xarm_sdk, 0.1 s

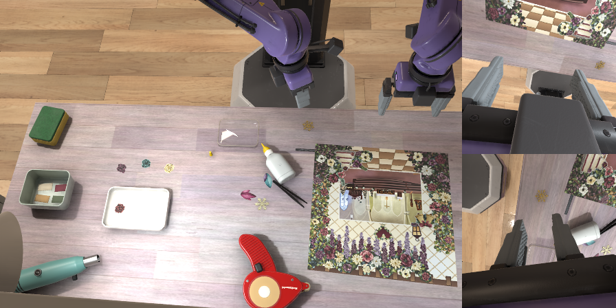R 488 8 138, -1 16 -99, 92 38 5, 36. L 542 226 178, 0 0 -100, 0 -100 0, 94. Camera 1042 -18 993, -42 -12 -90, -8 99 -10
right.set_servo_cartesian([488.4, 8.1, 137.9, 176.8, -8.9, 113.2])
right.set_gripper_position(325)
left.set_servo_cartesian([541.7, 226.0, 177.8, -180.0, 0.0, 0.0])
left.set_gripper_position(850)

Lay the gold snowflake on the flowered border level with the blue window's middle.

right.set_servo_cartesian([491.0, 27.5, 103.7, 177.6, -11.0, 100.5])
left.set_servo_cartesian([541.7, 225.9, 178.0, -180.0, 0.0, 0.0])
